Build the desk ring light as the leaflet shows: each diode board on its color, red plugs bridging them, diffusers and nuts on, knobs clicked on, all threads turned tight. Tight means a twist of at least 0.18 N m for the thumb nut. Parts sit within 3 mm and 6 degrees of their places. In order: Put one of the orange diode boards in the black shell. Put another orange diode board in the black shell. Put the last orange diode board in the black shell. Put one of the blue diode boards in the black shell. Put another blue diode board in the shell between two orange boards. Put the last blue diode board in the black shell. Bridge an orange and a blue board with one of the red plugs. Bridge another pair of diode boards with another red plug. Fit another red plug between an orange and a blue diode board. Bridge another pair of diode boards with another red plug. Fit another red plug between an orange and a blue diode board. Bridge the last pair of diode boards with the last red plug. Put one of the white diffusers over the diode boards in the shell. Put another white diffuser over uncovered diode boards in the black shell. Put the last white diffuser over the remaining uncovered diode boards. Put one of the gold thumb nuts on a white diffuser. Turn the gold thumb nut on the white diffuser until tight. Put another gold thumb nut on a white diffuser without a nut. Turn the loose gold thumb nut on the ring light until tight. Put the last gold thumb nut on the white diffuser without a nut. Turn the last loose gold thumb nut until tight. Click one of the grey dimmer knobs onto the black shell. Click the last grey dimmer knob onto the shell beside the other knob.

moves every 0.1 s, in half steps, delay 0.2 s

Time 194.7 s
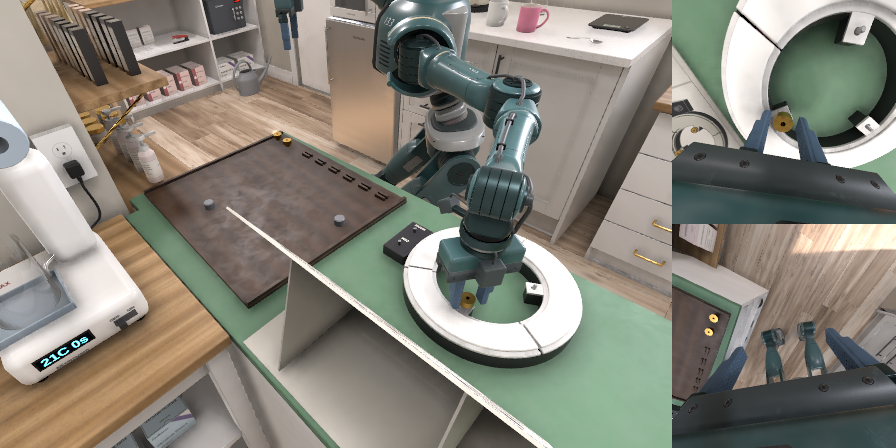C541 R463580564500600500512500599110e498537630 L547626349500600500599500515036e576574418

L497500499500384500500
L497500499500380500500
L500500500498382501500
L500500500499382503500
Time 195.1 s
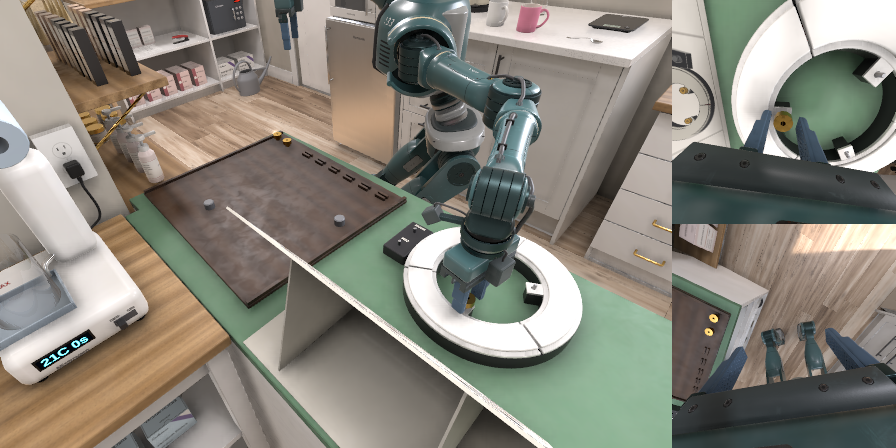C541 R463580564500600500512500599110e498537630 L547626349500600501569499573036e576574418

L500500500501380502500
L500500500501380502500
L500500500500380500500
L500500500500382500500
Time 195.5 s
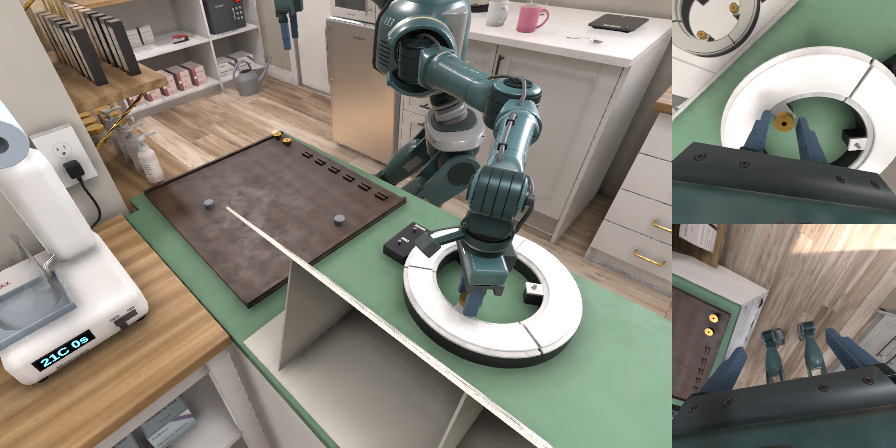C541 R463580564500600500512500599110e498537630 L547626349499600500488500599036e576574418

L500500500501380502500
L500500500499380503500
L500500500498380501500
L500500500500380500500
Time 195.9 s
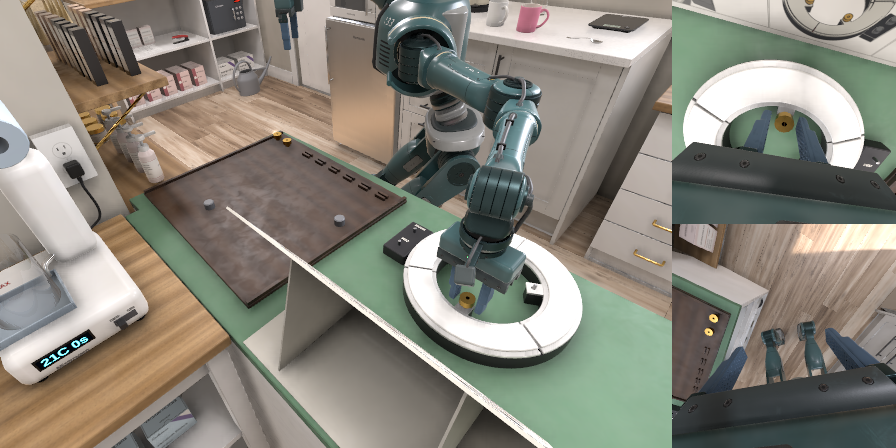C541 R463580564500600500512500599110e498537630 L547626349499600500411500546036e577575418

L500500500501380502500
L502500499501380502500
L502500499500382500500
L500500500500380500500
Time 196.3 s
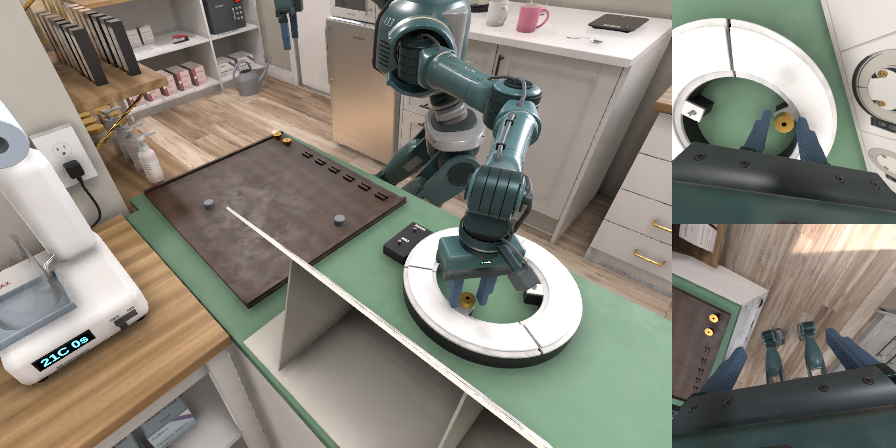C541 R463580564500600500512500599110e498537630 L547626349500600500404500472036e576575418

L498500501498380501500
L500500500499380503500
L500500500499380503500
L500500500501382502500
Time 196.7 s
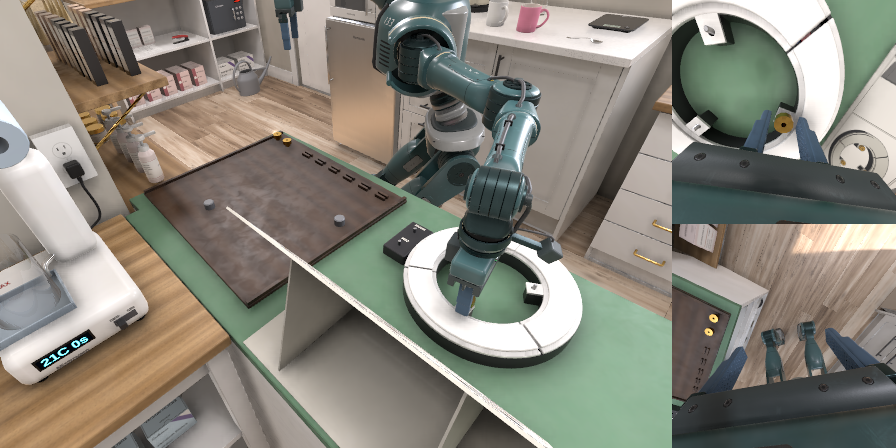C541 R463580564500600500512500599110e498537630 L547626349501600499460500408036e576575418

L500500500500380500500
L500500500500388500464
L498500501500430500500
L500500500500472500500
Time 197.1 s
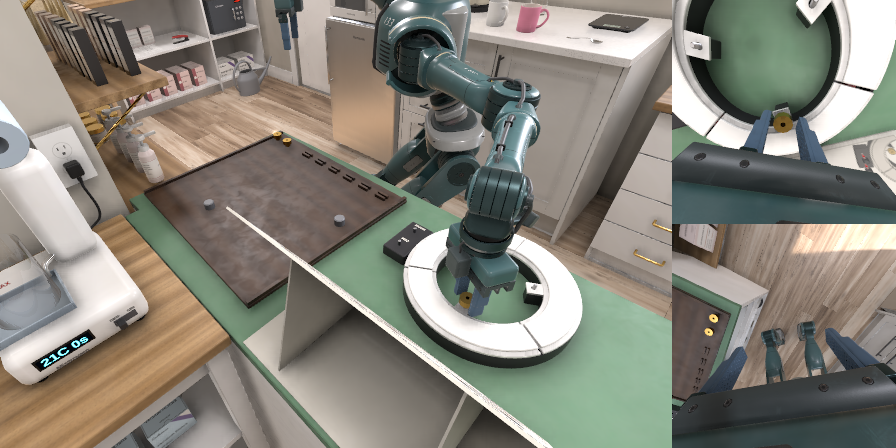C541 R463580564500600500512500599110e498537630 L547626349501600500544500410036e576575418

hold
L500500500498508501500
L500500500500550500500
L500500500500594500500
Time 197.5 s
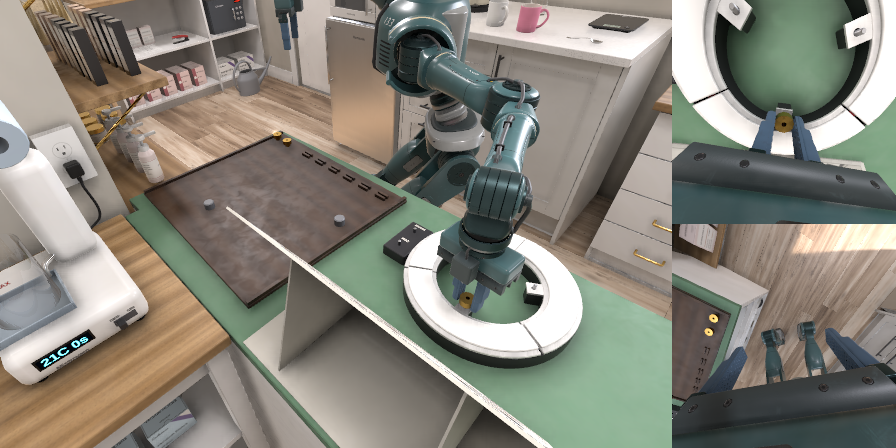C541 R463580564500600500512500599110e498537630 L547626349501600501562500422024e576575418

L500500500499614498500
L500500500499618498500
L500500500499620498500
L500500500499620498500
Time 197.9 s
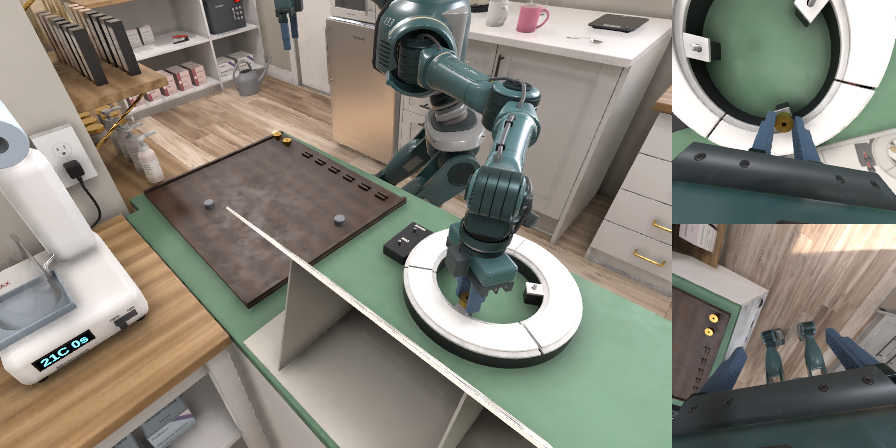C541 R463580564500600500512500599110e498537630 L547626349500600500501500400024e576575418

L500500500499620498500
L500500500499618498500
L500500500499618498500
L500500500501620497500
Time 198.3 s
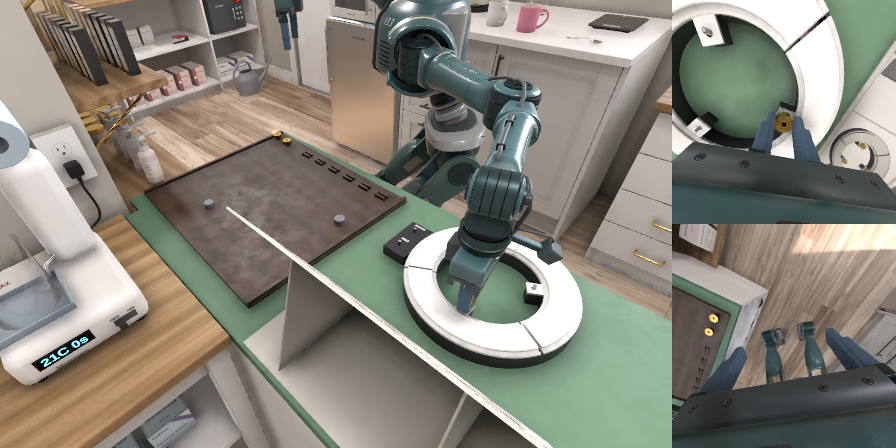C541 R463580564500600500512500599110e498537630 L547626349500600499424500435024e577575418

L501500502501620497500
L501500502501620497500
L501500502501620497500
L501500502501622497500
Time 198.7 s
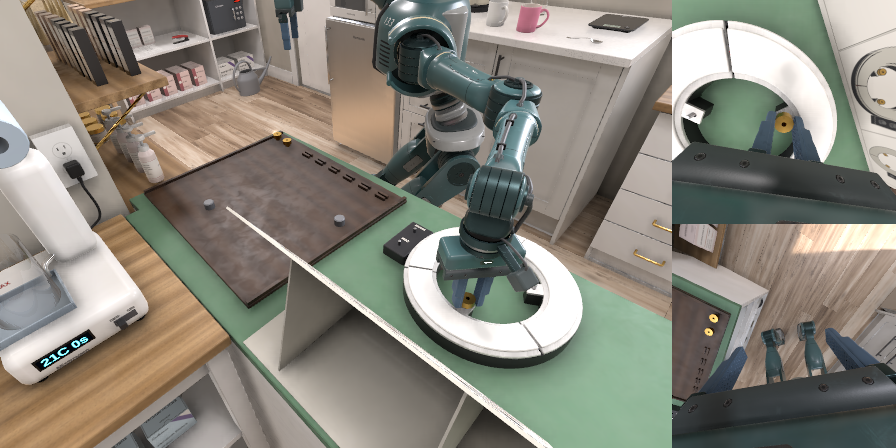C541 R463580564500600500512500599110e498537630 L547626349499600499401500516024e577575418

L501500502501618497500
L501500502499620498500
L501500502499620498500
L502500499499618498500
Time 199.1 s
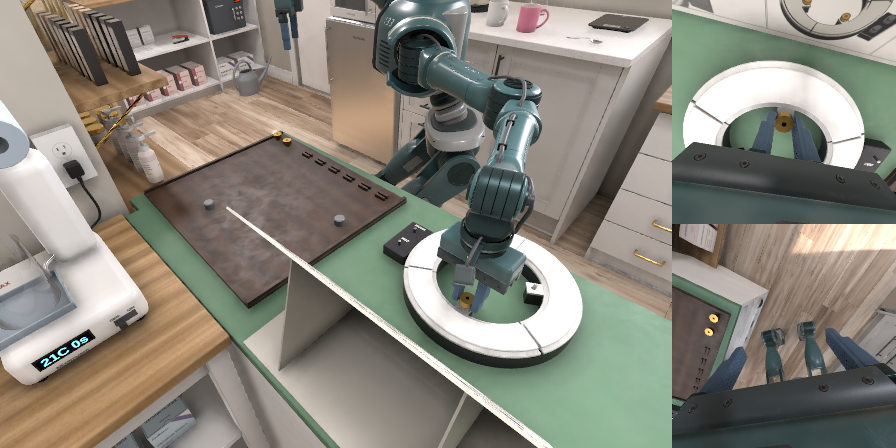C541 R463580564500600500512500599110e498537630 L546626349499600500449499586024e577574418

L502500499499620498500
L502500499498620497500
L502500499498618497500
L502500499499620498500
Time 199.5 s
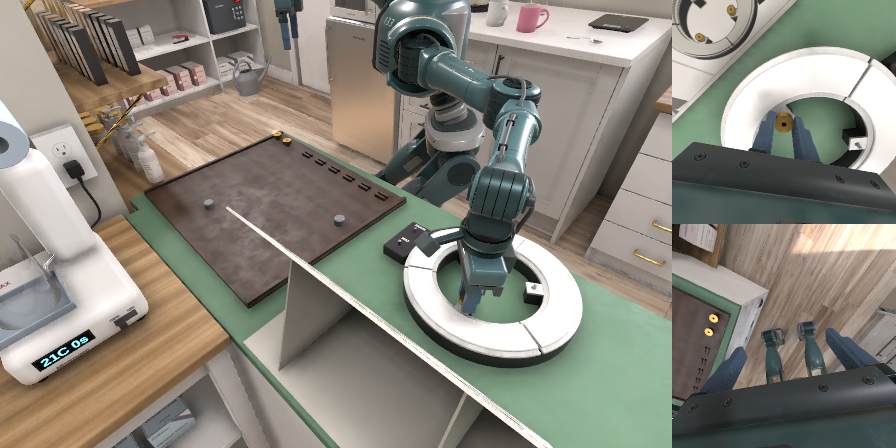C541 R463580564500600500512500599110e498537630 L546626349499600501534499594024e576574418

L502500499499620498500
L502500499499612498500
L502500499499570498500
L502500499499526498500
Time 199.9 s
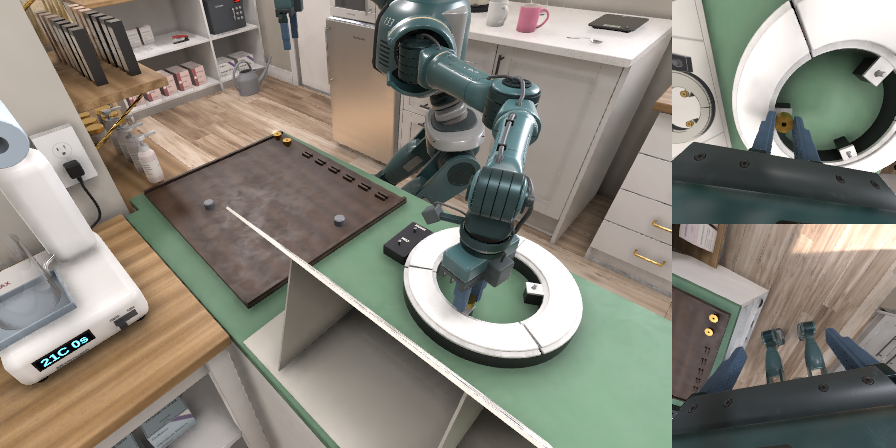C541 R463580564500600500512500599110e498537630 L547626349500600501597500526024e576574418

hold
hold
L502500499499500498512
hold
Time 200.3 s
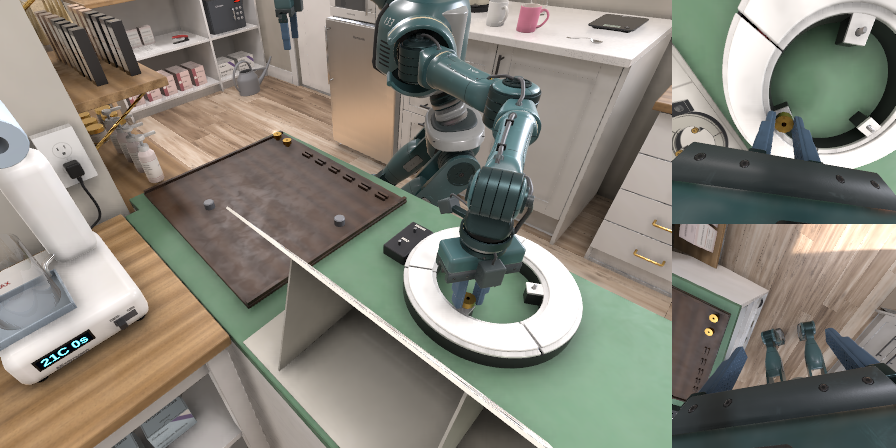C541 R463580564500600500512500599110e498537630 L547626349500600501599500515024e576574418

hold
L498500501500500500500
L498500501500492500500
L500500500501452502500
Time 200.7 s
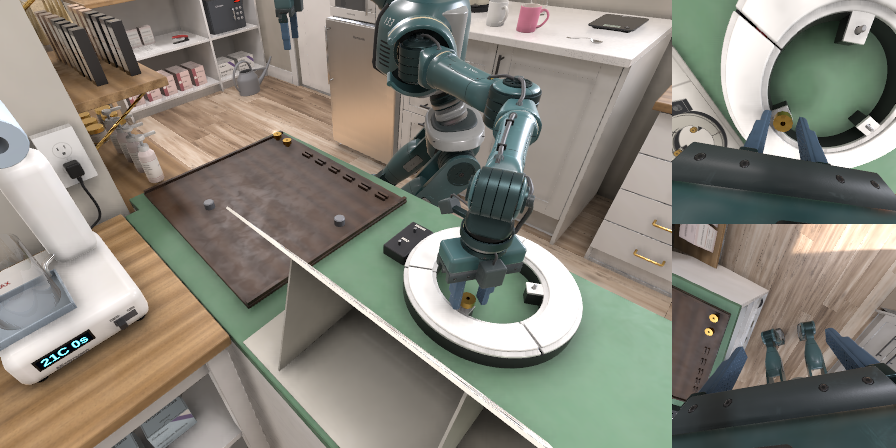C541 R463580564500600500512500599110e498537630 L547626349500600500599500515036e576574418

L499500498501408502500
L497500499500386500500
L498500501500380500500
L500500500498380501500
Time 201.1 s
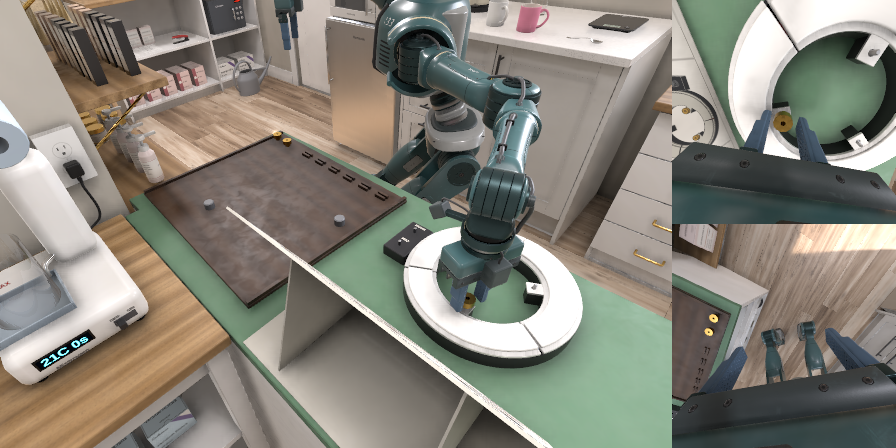C541 R463580564500600500512500599110e498537630 L547626349500600501583500556036e576574418

L500500500499380503500
L500500500501380502500
L500500500501380502500
L500500500500380500500
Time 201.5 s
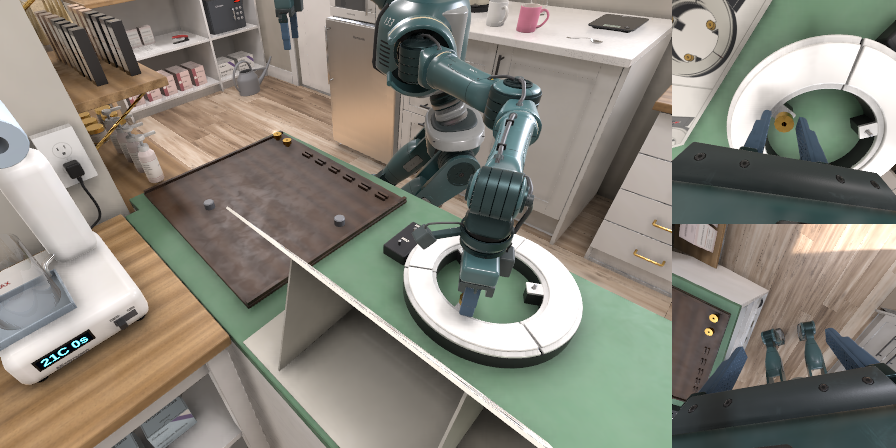C541 R463580564500600500512500599110e498537630 L547626349499600500500500600036e576574418

L500500500500380500500
L500500500500380500500
L500500500499380503500
L500500500499380503500
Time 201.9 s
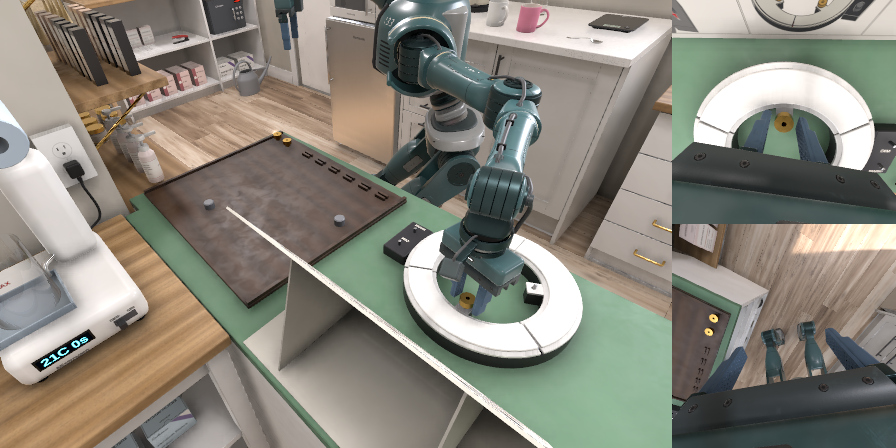C541 R463580564500600500512500599110e498537630 L547626349500600500431500572036e576574418

L502500499501380502500
L500500500500380500500
L500500500500380500500
L500500500500380500500
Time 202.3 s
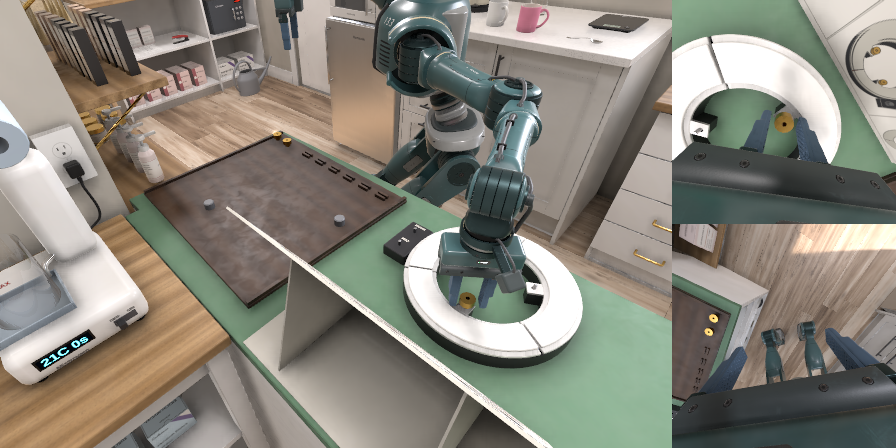C541 R463580564500600500512500599110e498537630 L547626349500600500400500493036e577575418

L500500500499380503500
L500500500499382503500
L501500502499380503500
L500500500500380500500
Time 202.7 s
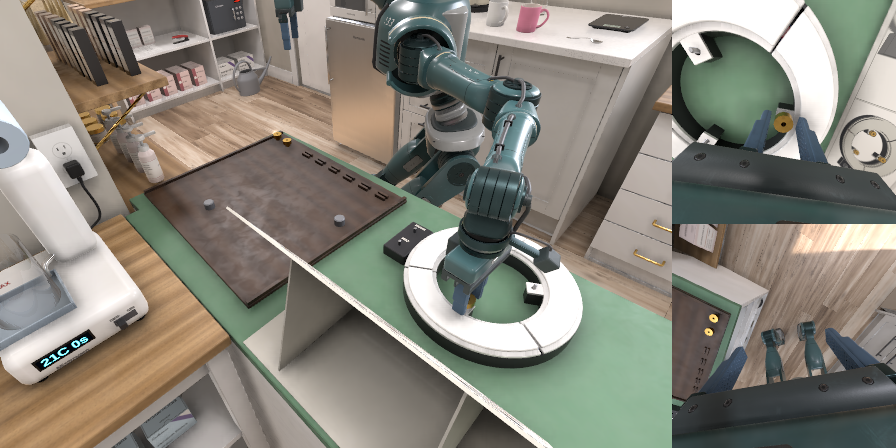C541 R463580564500600500512500599110e498537630 L547626349500600499441500419036e577575418

L500500500500380500500
L500500500501380502500
L500500500499388503464
L500500500500430500500
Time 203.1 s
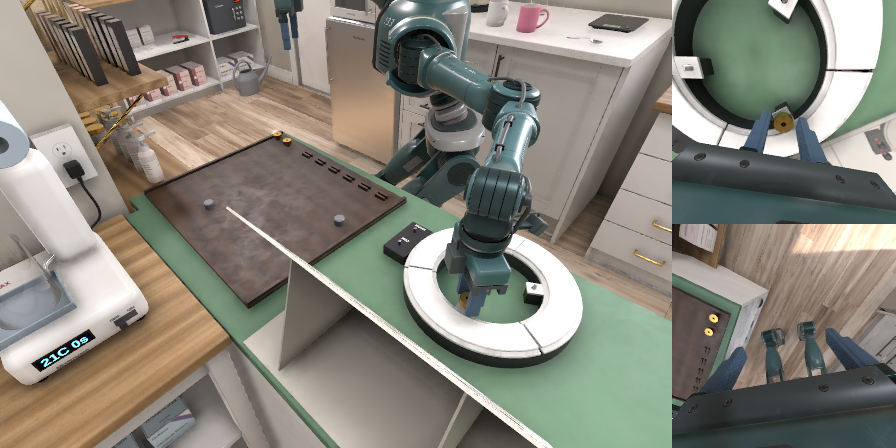C541 R463580564500600500512500599110e498537630 L547626349501600500525500403036e576575418

L500500500500474500500
hold
L500500500500508500500
L500500500500548500500
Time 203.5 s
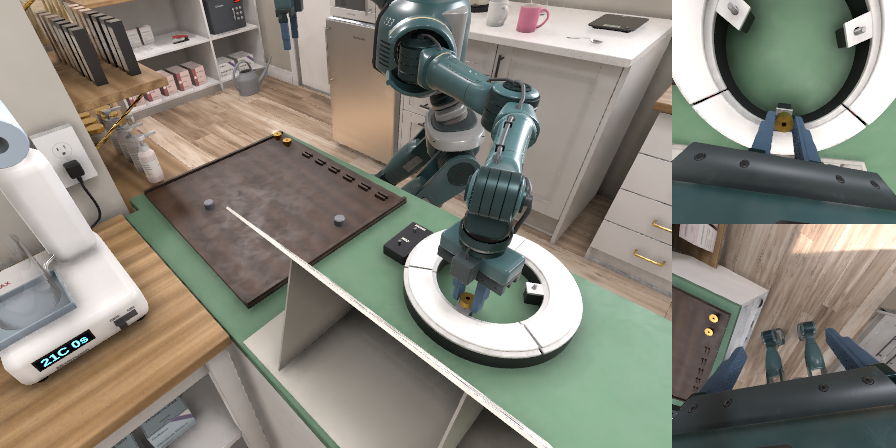C541 R463580564500600500512500599110e498537630 L547626349500600500562500422024e576576418

L500500500499592498500
L500500500499616498500
L500500500499620498500
L500500500499620498500
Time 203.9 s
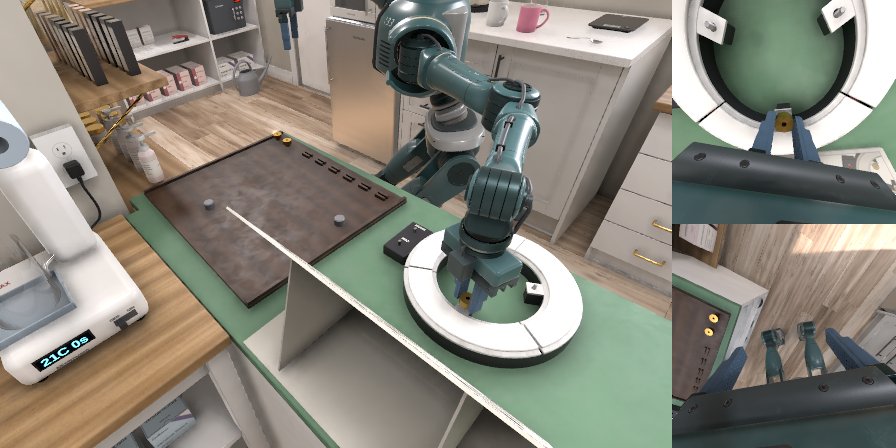C541 R463580564500600500512500599110e498537630 L547626349500600500523500403024e576575418

L500500500499622498500
L500500500499622498500
L500500500499620498500
L500500500499618498500
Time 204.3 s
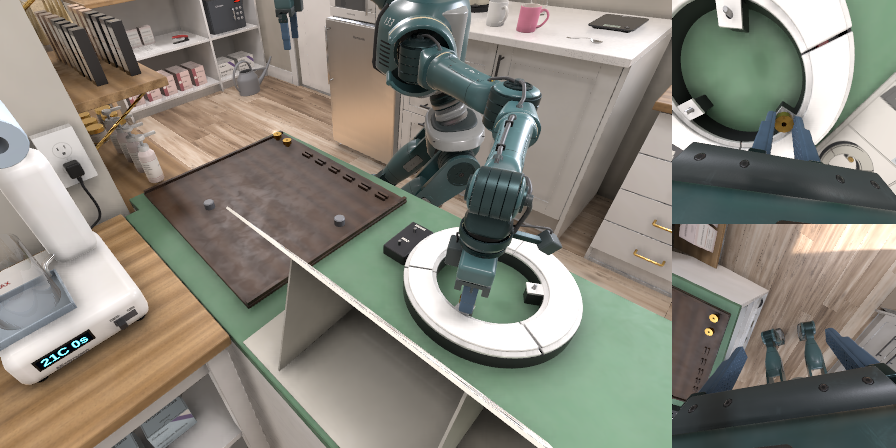C541 R463580564500600500512500599110e498537630 L547626349500600500439500420024e577575418

L500502500499620498500
L500502500501620497500
L500502500501620497500
L500502500501620497500
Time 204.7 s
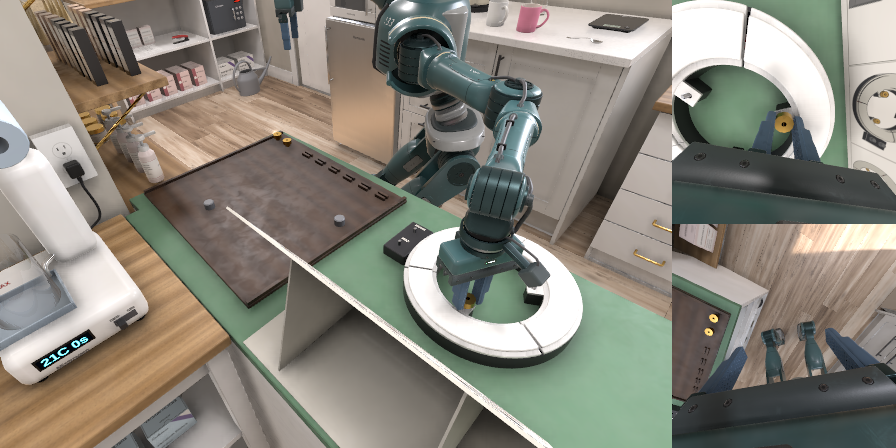C541 R463580564500600500512500599110e498537630 L547626349499600499400499495024e577575418

L500502500501618497500
L500502500499620498500
L500502500499620498500
L500502500499620498500
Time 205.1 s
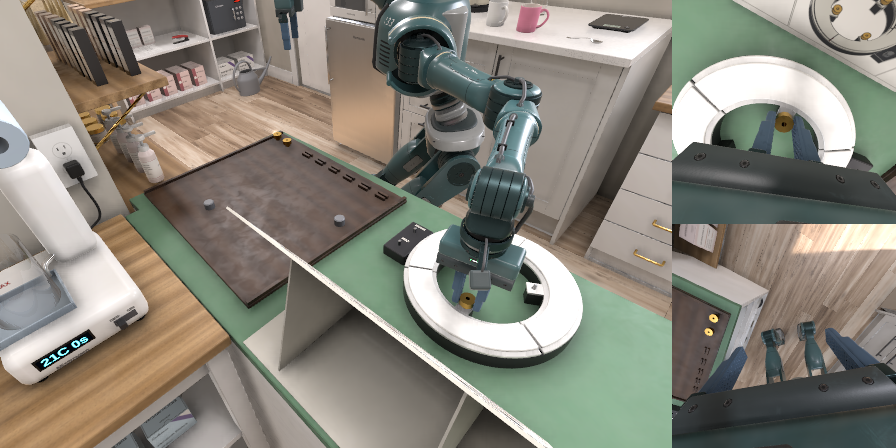C541 R463580564500600500512500599110e498537630 L547626349499600500440499580024e577575418

L500502500499620498500
L500502500499620498500
L500502500498620497500
L500502500498620497500
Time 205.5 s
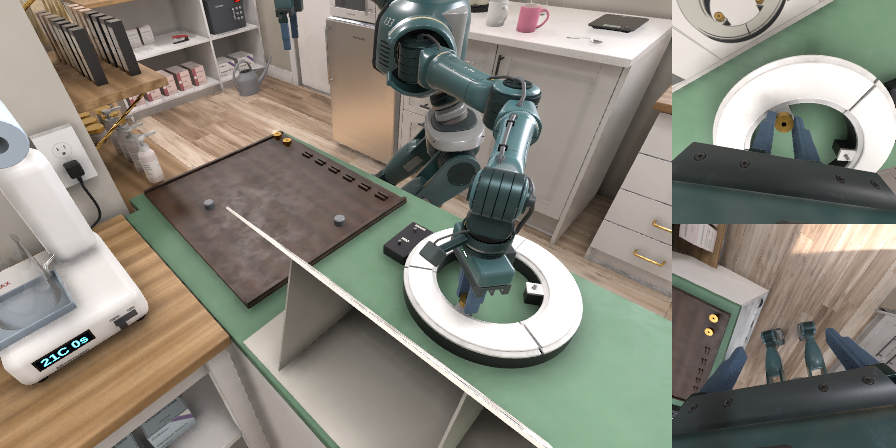C541 R463580564500600500512500599110e498537630 L547626349499600501523499597024e576574418

L500502500499620498500
L500502500500620500500
L500502500499612498500
L500502500499570498500
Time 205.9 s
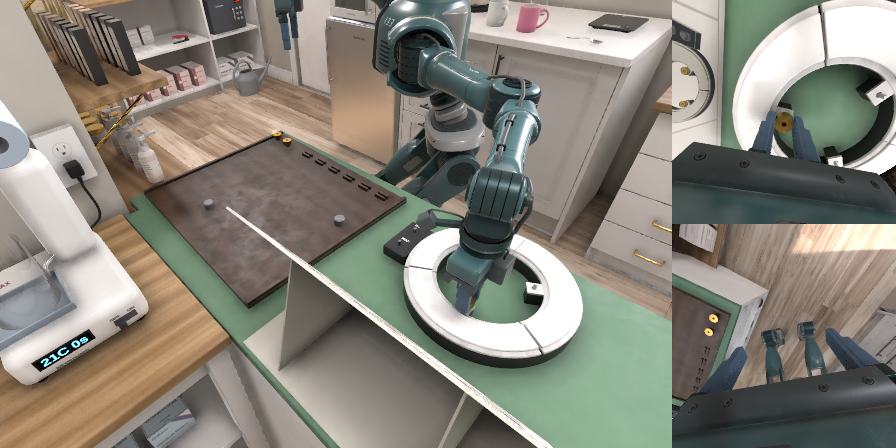C541 R463580564500600500512500599110e498537630 L547626349500600501584500554024e576574418

L500502500500526500500
hold
hold
L500502500500500500512
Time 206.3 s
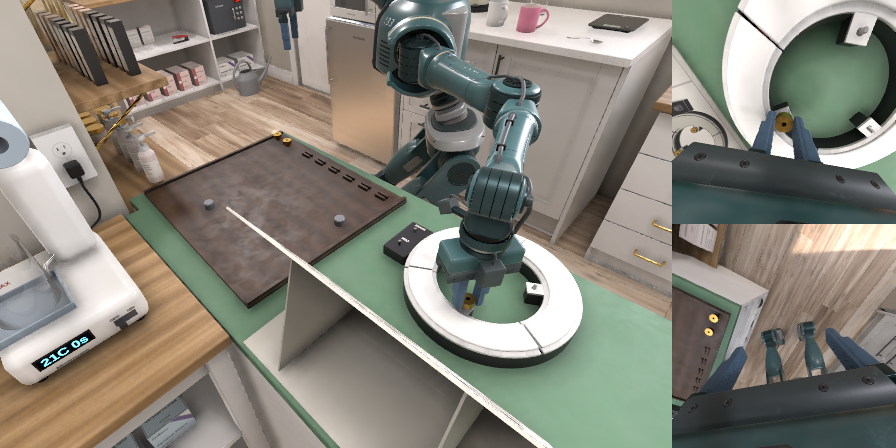C541 R463580564500600500512500599110e498537630 L547626349500600500599500515024e576574418

hold
hold
hold
L500498500500490500500
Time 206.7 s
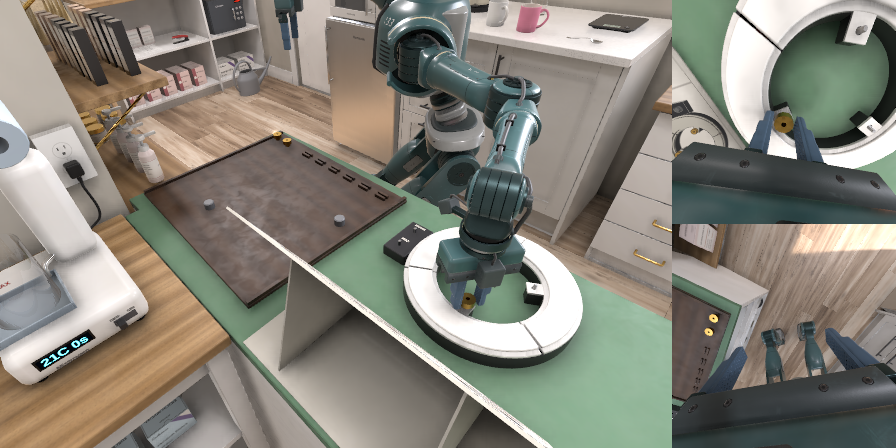C541 R463580564500600500512500599110e498537630 L547627349500600500599500514036e576574418

L500498500500450500500
L500500500500408500500
L500500500501386502500
L500500500501380502500
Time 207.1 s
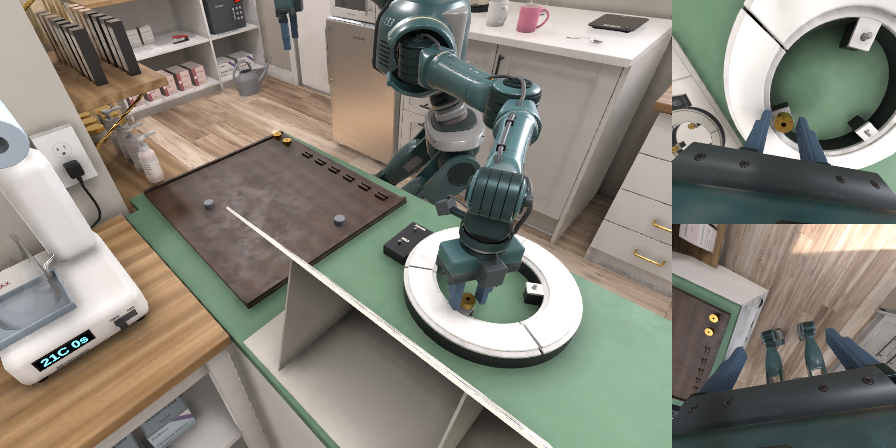C541 R463580564500600500512500599110e498537630 L547626349500600500593500537036e576574418

L500500500501380502500
L499500498500380500500
L500500500500380500500
L500500500498380501500
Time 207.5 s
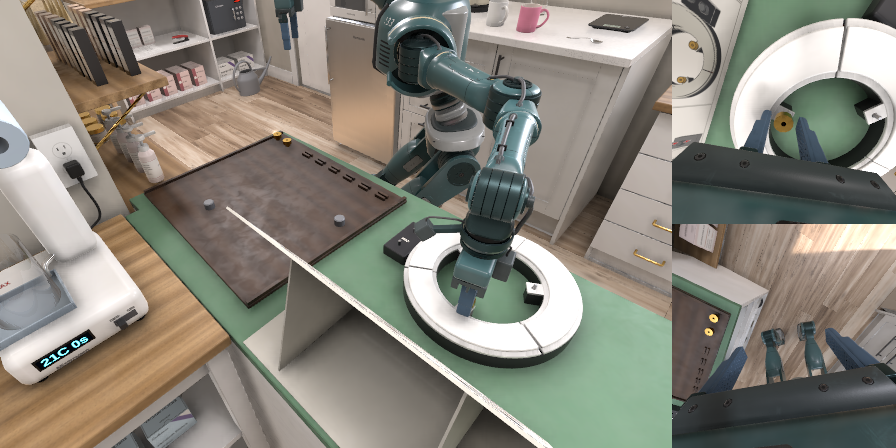C541 R463580564500600500512500599110e498537630 L547626349499600501532500595036e576574418

L500500500498382501500
L500500500501380502500
L500500500501382502500
L500500500501382502500
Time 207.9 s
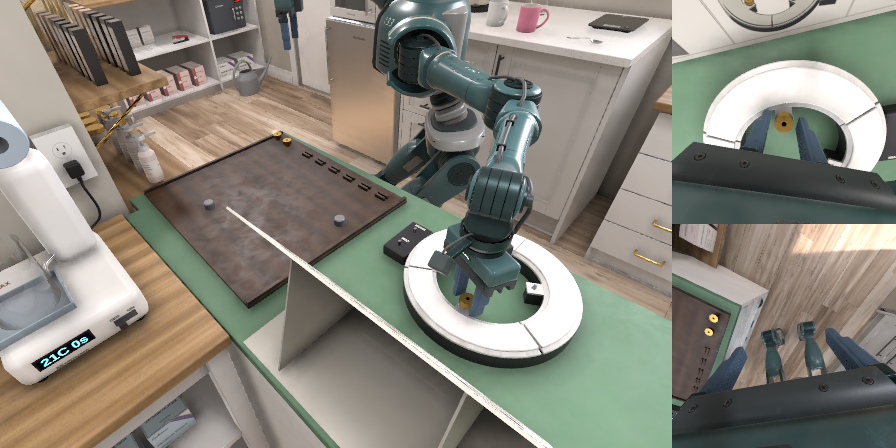C541 R463580564500600500512500599110e498537630 L547626349500600500447500585036e577575418

L500500500498380501500
L500500500498380501500
L500500500501382502500
L500500500501380502500
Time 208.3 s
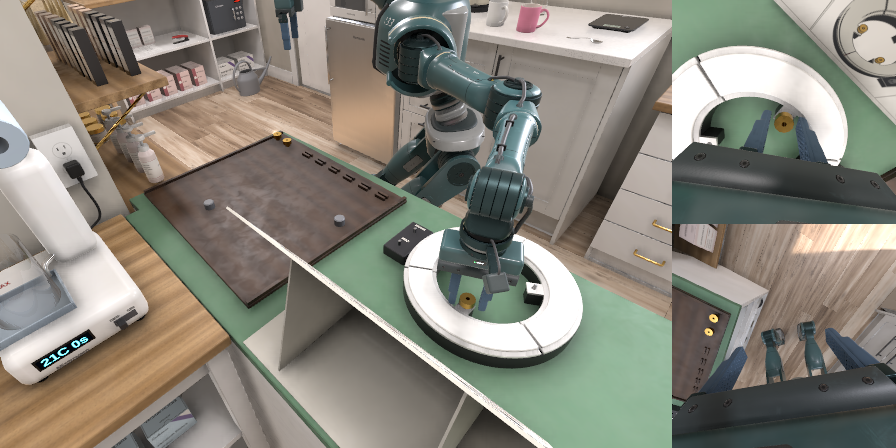C541 R463580564500600500512500599110e498537630 L547626349500600499401500514036e577575418

L500500500501380502500
L500500500500382500500
L500500500498382501500
L500500500498380501500
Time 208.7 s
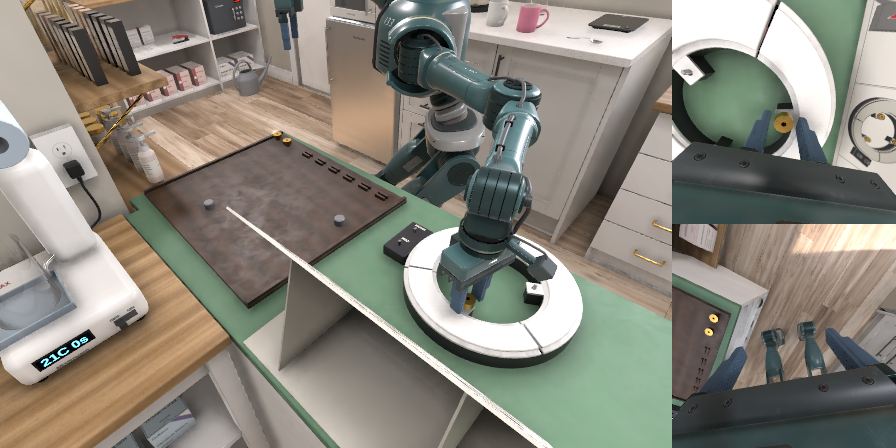C541 R463580564500600500512500599110e498537630 L547626349500600500425500434036e576575418

L500500500499380503500
L500500500501380502500
L500500500501382502500
L500500500500388500464
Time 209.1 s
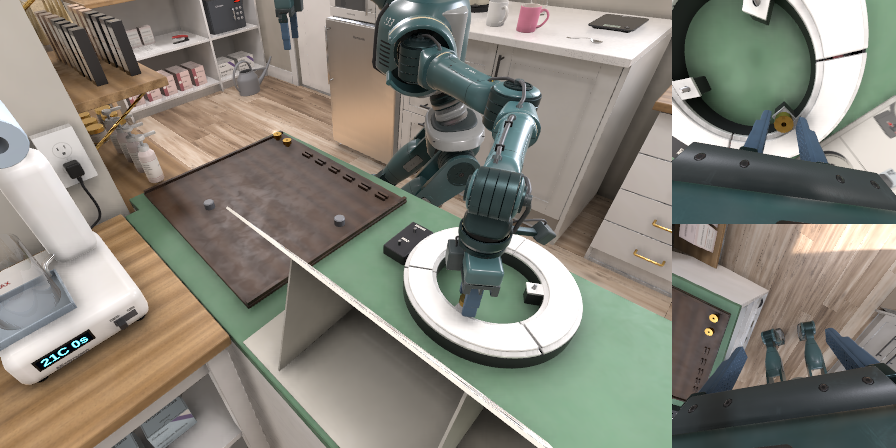C541 R463580564500600500512500599110e498537630 L547626349500600500503500400036e576575418

L500500500500430500500
L500500500500474500500
hold
L500500500500508500500
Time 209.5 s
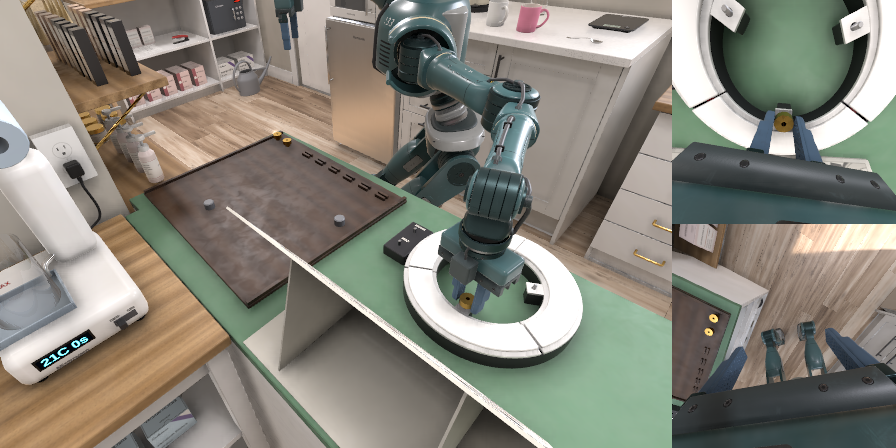C541 R463580564500600500512500599110e498537630 L547626349501600501562500421025e576576418

L500500500500546500500
L500500500500588500500
L500502500499608498500
L500502500499612498500
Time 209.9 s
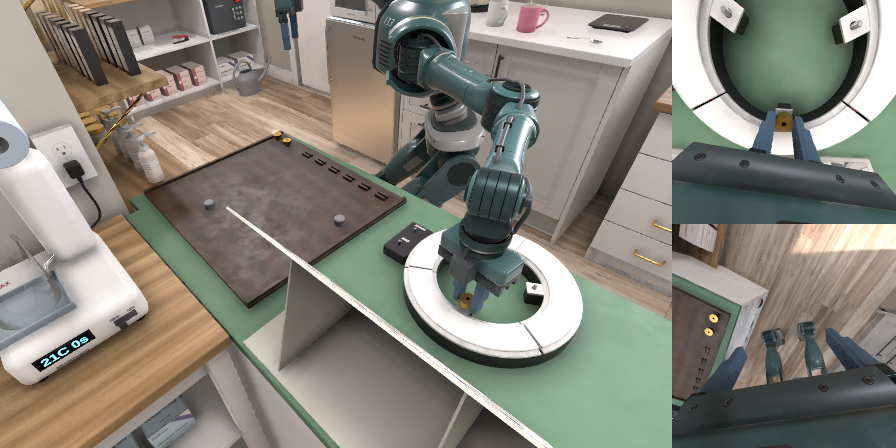C541 R463580564500600500512500599110e498537630 L547626349500600500543500410024e576576418

L500502500499614498500
L500502500499614498500
L500502500499614498500
L500502500499614498500
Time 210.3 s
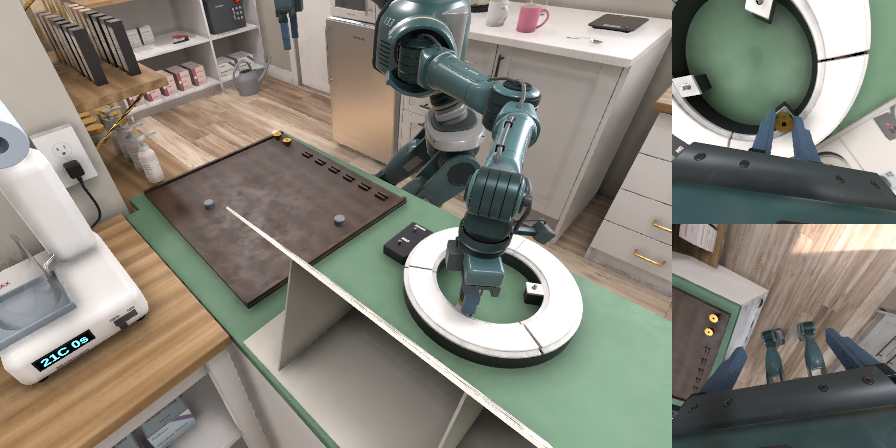C541 R463580564500600500512500599110e498537630 L547626349500600500463500407024e576575418

L500502500500614500500
L500502500502614499500
L500502500501612497500
L500502500501614497500
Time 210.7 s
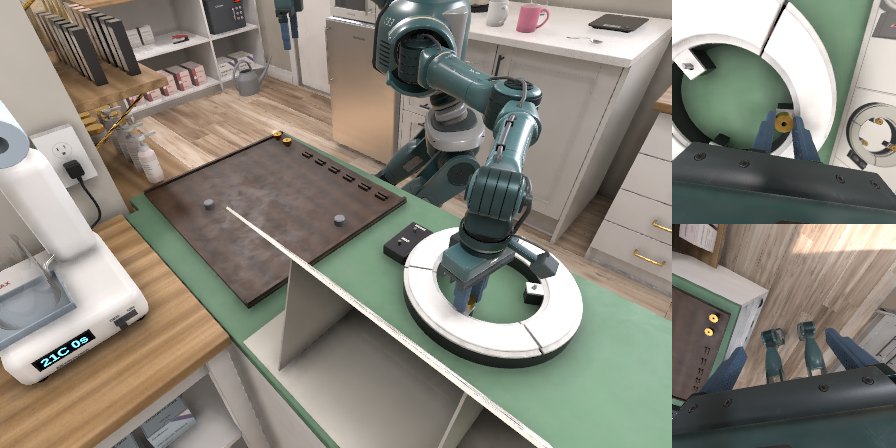C541 R463580564500600500512500599110e498537630 L547626349500600499406499465024e577575418

L500502500499614498500
L500502500499614498500
L500502500501612497500
L500502500501614497500
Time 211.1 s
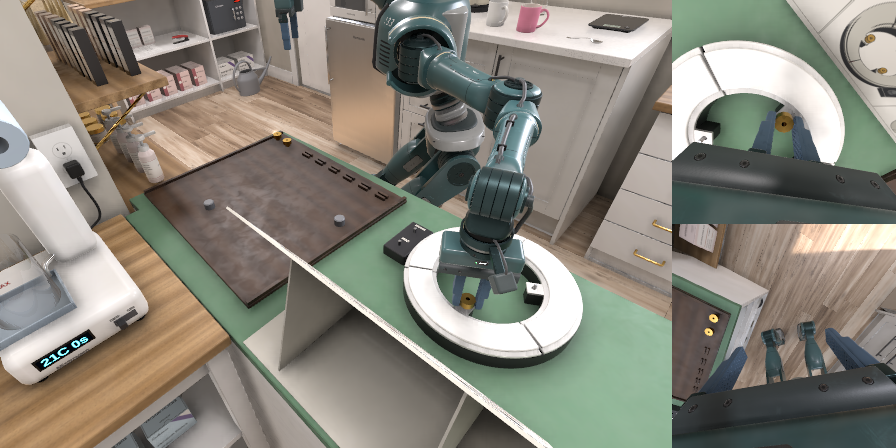C541 R463580564500600500512500599110e498537630 L547626349499600499411499545024e577575418

L500502500499614498500
L500502500499614498500
L500502500499614498500
L500502500499612498500
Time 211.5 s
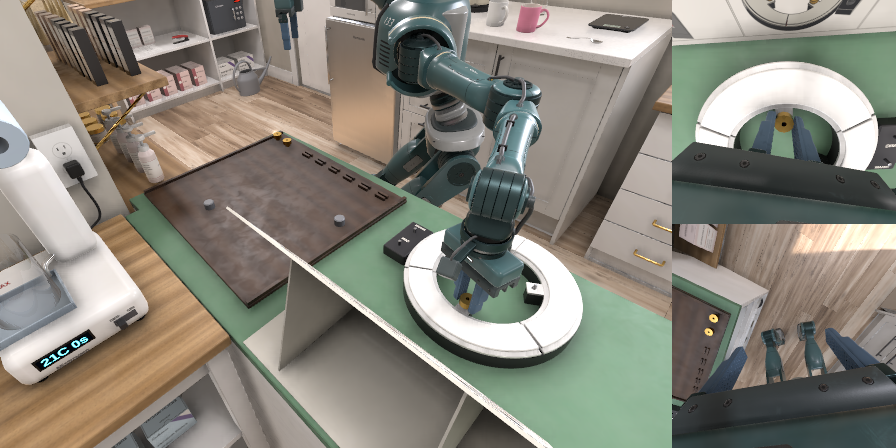C541 R463580564500600500512500599110e498537630 L547626349499600500473499596024e576575418

L500502500499592498500
L500502500499572498500
L500502500499564498500
L500502500499556498500
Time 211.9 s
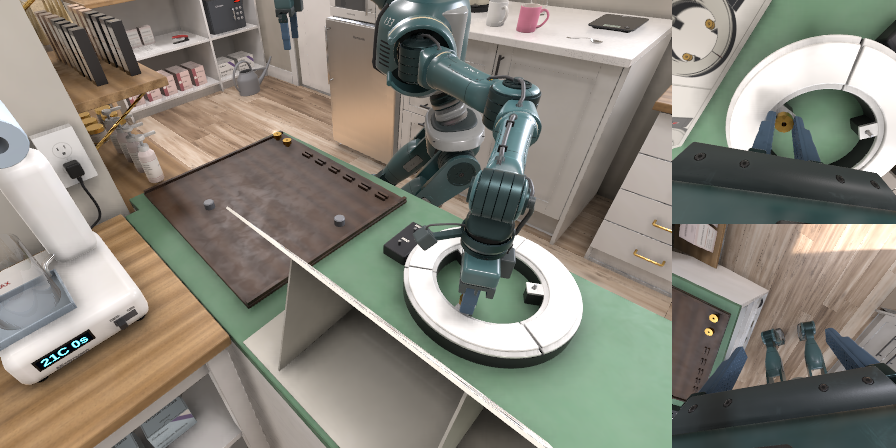C541 R463580564500600500512500599110e498537630 L547626349499600501549500587024e576574418

L500502500499536498500
L500502500500516500500
hold
hold
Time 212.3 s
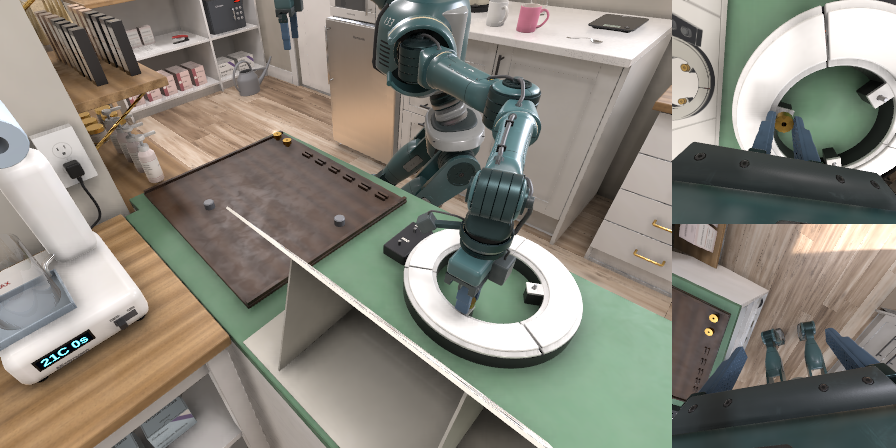C541 R463580564500600500512500599110e498537630 L547626349500600500570500572024e576574418

L500502500500500500512
hold
hold
hold
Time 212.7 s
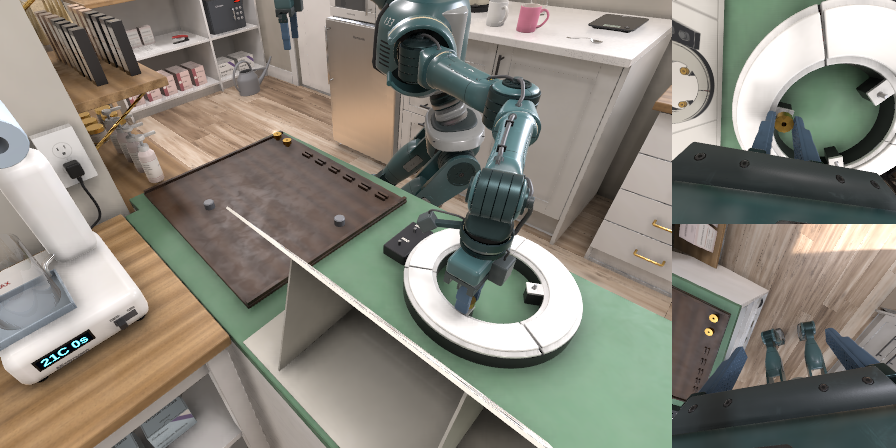C541 R463580564500600500512500599110e498537630 L547627349500600501570500571033e576574418

hold
hold
L500484500
L496468505
L481462532500488500500
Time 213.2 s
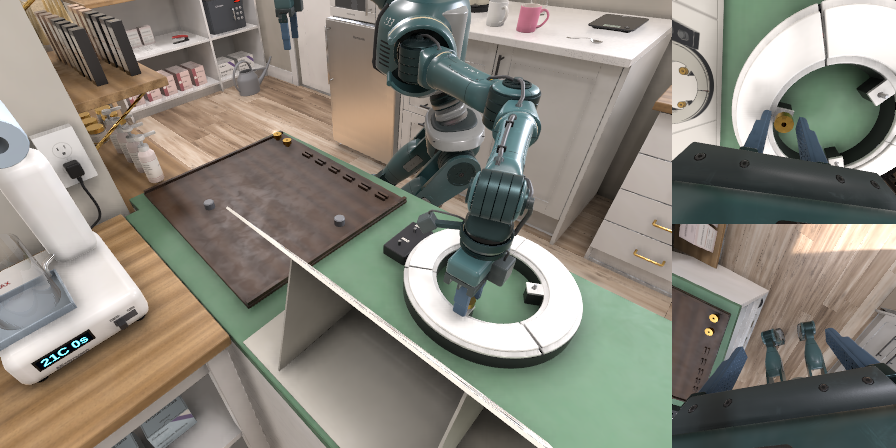C541 R463580564500600500512500599110e498537630 L547626349499600501570500571036e576574418

L462468565500476500500
L447482592500466500500
L438496611500458500500
L434502616501456502500
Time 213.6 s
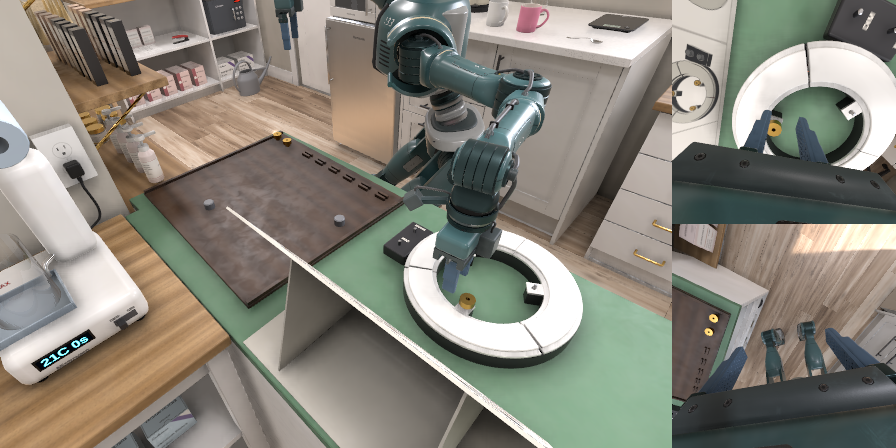C541 R463580564500600500512500599110e498537630 L540619361500600500559500581036e584572422

L432502617504456502500
L431502618504456502500
L432504617503456501500
L434504616503456501500e491504494
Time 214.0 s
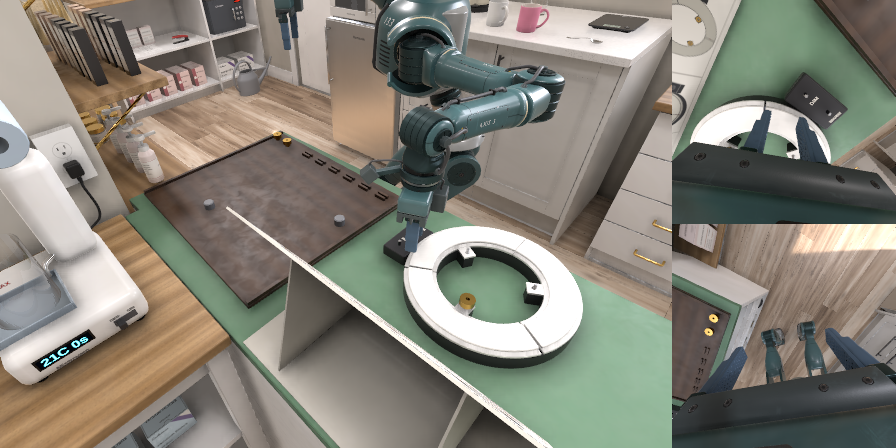C541 R463580564500600500512500599110e498537630 L526619385500600499531501595036e589573425

L432502617503456501500e478506486
L434502616503456501500e470502482
L434502616503456501500e459500475
L432502617503456501500e445502470
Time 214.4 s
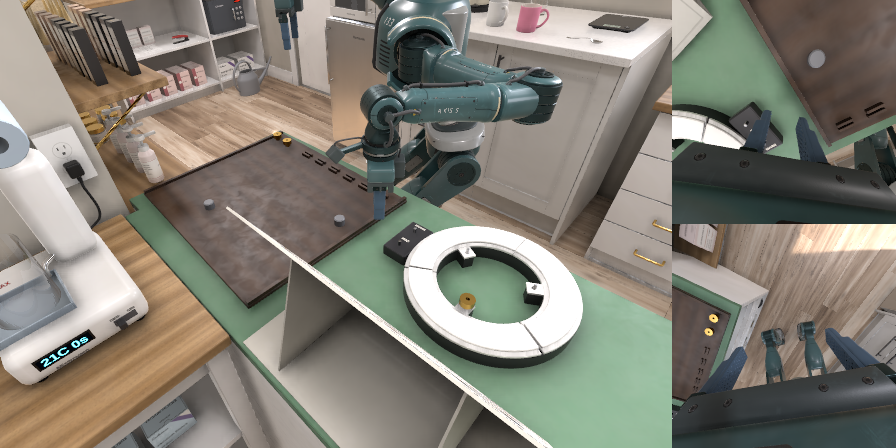C541 R463580564500600500512500599110e498537630 L512620409500600499499501600036e586573423

L432502617503456501500
L434504616503456501500
L434502616503456501500
L434502616503456501500
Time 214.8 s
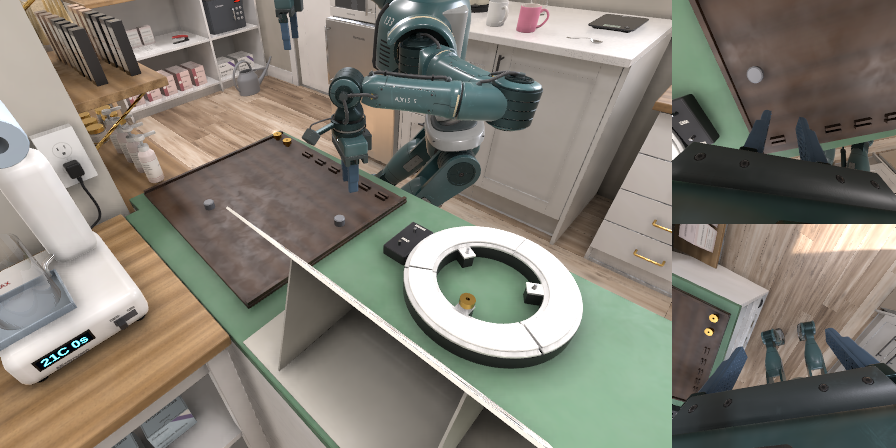C541 R463580564500600500512500599110e498537630 L498620433500600499468501595036e571572416

L434502613502458499500
L433502614502456499500
L434502613502456499500
L434502613503456501500
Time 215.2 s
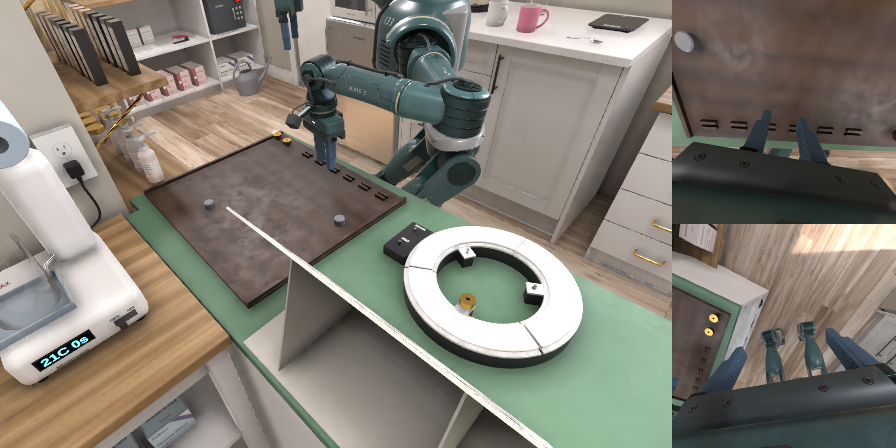C541 R463580564500600500512500599110e498537630 L484620457501600499440501580036e544573412

L433502614503456501500
L434502613500456500500e358512551
L433502611500456500500e369508563
L438504603501460502500e388504570
